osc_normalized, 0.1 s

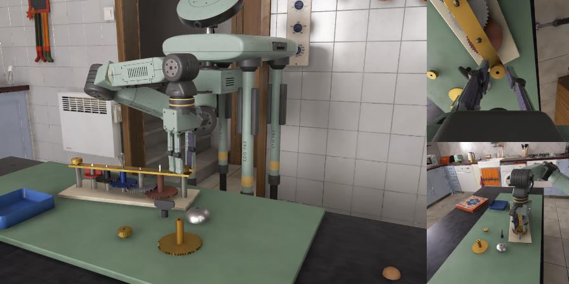R 566 218 117, 0 0 -100, -99 15 0, 36. Base. Camera 1258 811 395, -79 -57 -24, -58 81 0

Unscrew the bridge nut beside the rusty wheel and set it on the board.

[0.000, 0.000, 0.000, -0.002, 0.002, -0.329, 0.40, 0.000, 0.000, 0.000]
